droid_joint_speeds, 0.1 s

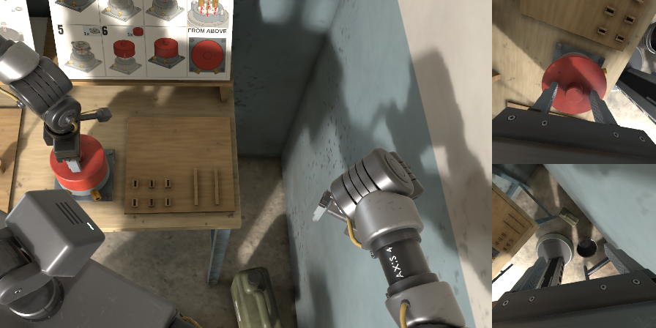R joints -16 140 35 117 -72 46 147, 402 -374 341, 0 0 -100, 0 -100 0, 110. L joints 119 33 -118 142 -64 6 -41, 366 226 114, 0 0 -100, -82 -57 0, 60. Torso joints 651. Camera 17 -257 1210, 43 11 -90, 44 -89 10

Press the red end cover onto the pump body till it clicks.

[0.00, 0.00, 0.00, 0.00, 0.00, 0.00, 0.00, 0.00, 0.28, 0.04, 0.15, 0.01, -0.03, 0.38, 0.03, 0.45, 0.000]
